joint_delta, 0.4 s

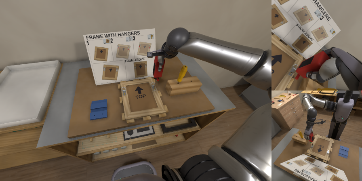R joints 139 60 53 109 -95 -67 57, 520 -215 227, -2 3 -100, 99 -16 -3, 36, tips 11 14 105, 18 62 105, 3 63 105, -11 58 102. Torso joints 763. Base. Head -12 52. Camera 123 -17 579, 60 -13 -79, -21 -98 0

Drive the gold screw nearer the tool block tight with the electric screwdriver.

R496501495504496502509485t504539485i499479493m500485495r503495499 B500500500
